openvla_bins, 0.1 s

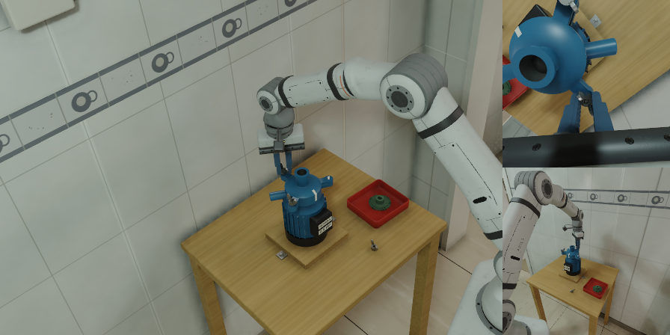R 83 2 1514, 12 75 66, -99 12 4, 14. Base. Camera 1210, -11 -75 -65

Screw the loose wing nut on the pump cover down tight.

128 128 128 128 128 128 0 128 128 128
